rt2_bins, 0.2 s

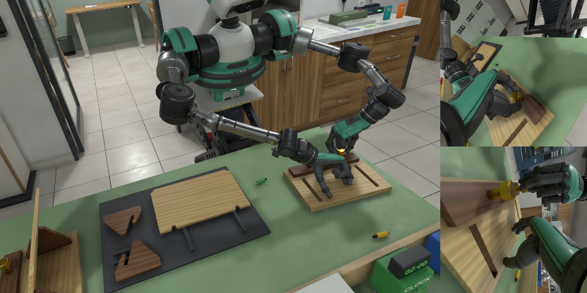R 619 57 35, 56 15 -81, -17 98 6, 67, tips 13 7 124, 23 89 125, 7 89 125, -10 41 65, -21 39 59. L 515 161 73, 0 0 -100, 50 86 0, 25, tips 15 -27 124, 24 -67 126, 6 -67 125, -10 -42 56, -22 -42 51. Base. Camera 1116 -506 665, -77 31 -55, 42 90 -8

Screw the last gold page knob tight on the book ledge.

0 128 128 128 128 128 128 75 128 128 128 128 128 128 128 128 128 128 128 128 128 128 128 128 128 128 129 128 203 176 128 129 128 128 128 128 128 126 128 128 128 129 128 129 129 128 128 128
